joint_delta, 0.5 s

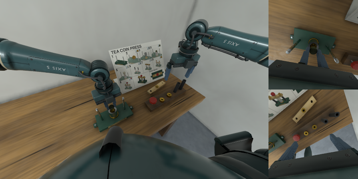R joints 100 62 -90 105 -83 97 -137, 440 -306 204, 0 0 -100, 0 -100 0, 110. L joints 111 21 -117 111 -77 65 102, 382 55 112, -1 0 -100, 34 -94 0, 26. Torso joints 370. Base. Head -11 46. Camera 108 -15 498, 68 -13 -72, -18 -98 0

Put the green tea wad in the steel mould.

L475490482497467477515499 B500500500 E500500
